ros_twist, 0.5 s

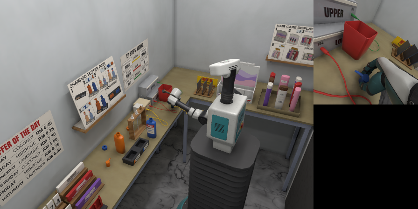R 560 -415 29, 19 5 -98, 27 -96 0, 19, tips 15 28 124, 24 61 125, 7 64 125, -10 40 59, -21 40 54. Base. Camera -293 1160 1264, 45 -69 -57, -85 -52 -4

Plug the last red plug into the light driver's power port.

twist: {linear: {x: -0.004, y: 0.001, z: 0.019}, angular: {x: 0.00, y: 0.00, z: -0.12}}
gripper: {position: 0.004}
thumb: {thumb_x: 0.000, thumb_y: 0.000, thumb_z: 0.000}
index: {index_x: 0.000, index_y: 0.000, index_z: 0.000}
middle: {middle_x: 0.000, middle_y: 0.000, middle_z: 0.000}
ring: {ring_x: -0.002, ring_y: 0.003, ring_z: -0.004}
little: {little_x: -0.001, little_y: 0.004, little_z: -0.006}
cmd_vel: {linear: {x: 0.000, y: 0.000}, angular: {z: 0.000}}
